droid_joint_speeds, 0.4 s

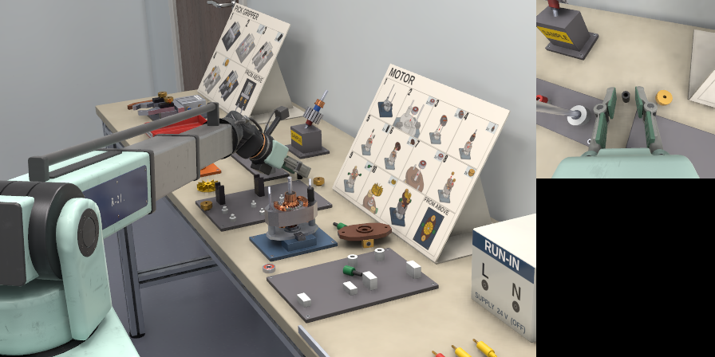R joints -53 79 214 214 -44 -40 -122, 742 760 18, 76 27 -59, 34 -94 0, 31. Torso joints 640. Base. Camera -27 -997 729, 34 87 -36, 92 -39 -6

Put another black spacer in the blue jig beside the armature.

[0.00, 0.00, 0.001, 0.001, 0.00, 0.00, 0.00, 1.00, 0.000, 0.000, 0.000, 0.000]
